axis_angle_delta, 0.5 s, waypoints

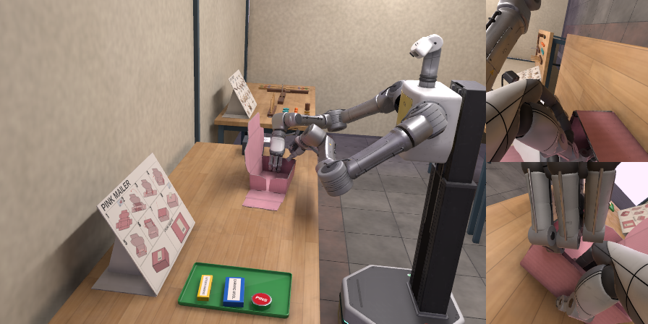R 633 -112 20, 9 -2 -100, 1 100 -2, 6, tips 17 41 134, 25 64 135, 7 62 134, -11 60 131. L 583 -97 80, 64 -10 -76, 12 99 -3, 0, tips 18 -42 121, 22 -54 116, 7 -48 72, -11 -45 64. Base. Camera 524 1815 784, 13 -93 -36, -99 -15 3

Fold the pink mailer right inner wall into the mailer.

right position: 0.1 0.0 -0.1; gripper: 0.0; thumb: -0.3 0.6 -0.2; index: 0.0 -0.2 -0.1; middle: 0.0 -0.2 0.0; ring: 0.0 -0.2 -0.1
left position: 0.1 0.2 -1.5; rotation: 0.93 0.24 0.28 0.8; thumb: 0.0 0.0 0.1; index: -0.2 -0.7 0.7; middle: 0.0 -0.1 -0.2; ring: 0.0 -0.1 -0.2
base: 0.0 0.0 0.0
